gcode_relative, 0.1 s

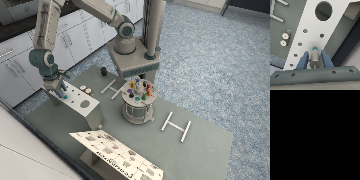R 512 287 251, 0 0 -100, 41 91 0, 39. Base. Camera 343 852 840, -26 -58 -77, -93 38 3

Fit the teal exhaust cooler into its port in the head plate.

G91 G1 X0.0 Y0.0 Z0.0 A0.0 B0.0 C0.0 S0.0
